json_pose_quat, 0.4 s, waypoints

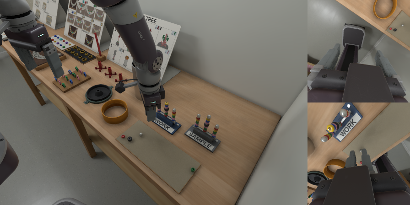R 441 -344 112, 0 -1 -100, -80 -59 0, 18. L 347 -54 293, 0 0 -100, 0 -100 0, 94. Base. Camera 50 -518 592, 66 27 -70, 37 -93 -1
{"right": {"position": [0.441, -0.344, 0.112], "rotation": [0.002, 0.893, -0.451, 0.003], "gripper": 0.018}, "left": {"position": [0.347, -0.054, 0.293], "rotation": [0.001, -1.000, 0.000, 0.001], "gripper": 0.094}, "base": [0.000, 0.000, 0.000]}

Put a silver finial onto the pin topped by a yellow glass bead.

{"right": {"position": [0.415, -0.315, 0.066], "rotation": [0.002, 0.994, -0.110, 0.000]}}
